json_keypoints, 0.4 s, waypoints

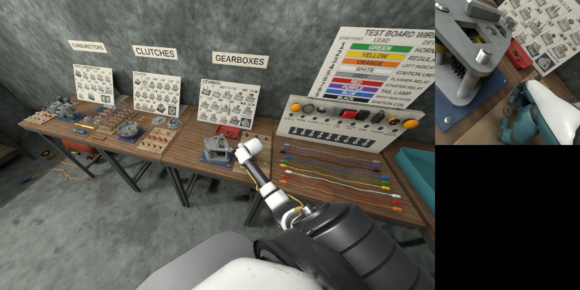R 484 -431 6, 0 0 -100, 92 -38 0, 16, tips 18 25 106, 17 69 107, 6 44 74, -10 40 66, -21 39 60. Base. Head -29 46. Camera 63 -43 688, 61 -33 -72, -48 -88 0
{"arm": {"points": [484.0, -431.1, 126.0, 467.0, -424.5, 6.0, 500.3, -438.3, 6.0], "thumb": [17.5, 25.4, 106.2], "index": [17.3, 69.0, 107.3], "middle": [6.5, 43.9, 74.1], "ring": [-9.9, 40.0, 65.8], "little": [-21.5, 39.3, 59.6]}, "base": [0.0, 0.0, 0.000], "head": [-0.499, 0.801]}

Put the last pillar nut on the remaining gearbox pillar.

{"arm": {"points": [484.0, -431.0, 125.8, 470.7, -426.0, 5.8, 497.1, -436.9, 5.8], "thumb": [17.5, 30.4, 106.2], "index": [17.3, 64.0, 107.3], "middle": [6.5, 43.9, 74.2], "ring": [-10.0, 39.9, 65.1], "little": [-21.1, 39.4, 59.0]}, "base": [-0.1, 0.1, 0.000]}
